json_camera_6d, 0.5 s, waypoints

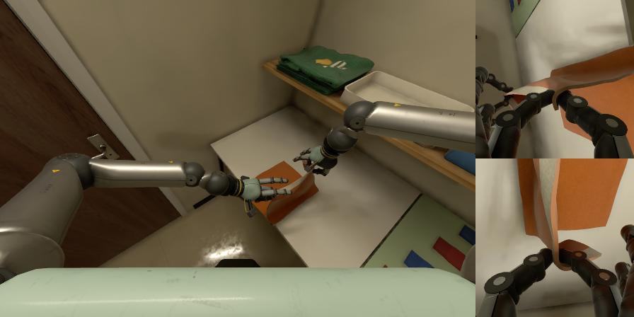R 316 43 690, 5 45 89, -64 -68 37, 0, tips 0 -10 146, 23 78 145, 0 7 147, -23 78 145. L 128 142 625, 83 28 48, -55 57 61, 0, tips 0 11 145, 23 -78 145, 0 -5 147, -23 -78 145. Base. Head 0 53. Camera 1544, 0 -60 -80
{"right": {"position": [0.316, 0.043, 0.690], "rotation": [-0.770, 0.586, -0.251, -0.636, -0.676, 0.372], "gripper": 0.000, "thumb": [0.000, -0.010, 0.146], "index": [0.023, 0.078, 0.145], "middle": [0.000, 0.007, 0.147], "ring": [-0.023, 0.078, 0.145]}, "left": {"position": [0.128, 0.142, 0.625], "rotation": [0.100, 0.769, -0.631, -0.547, 0.572, 0.611], "gripper": 0.000, "thumb": [0.000, 0.011, 0.145], "index": [0.023, -0.078, 0.145], "middle": [0.000, -0.005, 0.147], "ring": [-0.023, -0.078, 0.145]}, "base": [0.000, 0.000, 0.000], "head": [0.000, 0.918]}

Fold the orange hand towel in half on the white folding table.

{"right": {"position": [0.316, 0.044, 0.689], "rotation": [-0.773, 0.582, -0.252, -0.632, -0.677, 0.376], "gripper": 0.000, "thumb": [0.000, 0.025, 0.123], "index": [0.023, 0.078, 0.145], "middle": [0.000, -0.040, 0.108], "ring": [-0.023, 0.078, 0.145]}, "left": {"position": [0.127, 0.143, 0.625], "rotation": [0.098, 0.773, -0.626, -0.544, 0.569, 0.617], "gripper": 0.000, "thumb": [0.000, -0.023, 0.123], "index": [0.023, -0.078, 0.145], "middle": [0.000, 0.042, 0.107], "ring": [-0.023, -0.078, 0.145]}, "base": [0.000, 0.000, 0.000], "head": [-0.003, 0.918]}
